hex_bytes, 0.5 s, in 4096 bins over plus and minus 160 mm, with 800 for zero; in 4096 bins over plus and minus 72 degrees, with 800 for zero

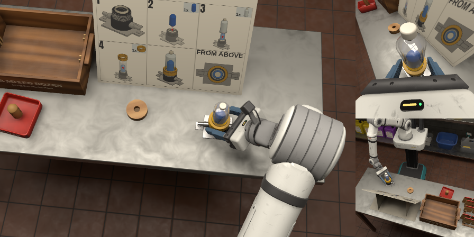R 116 1137 452, -64 61 46, 58 0 81, 68. Camera 1192, 0 93 37, 100 0 0

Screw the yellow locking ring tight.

7EB7FB7FD9D27FD6A262A
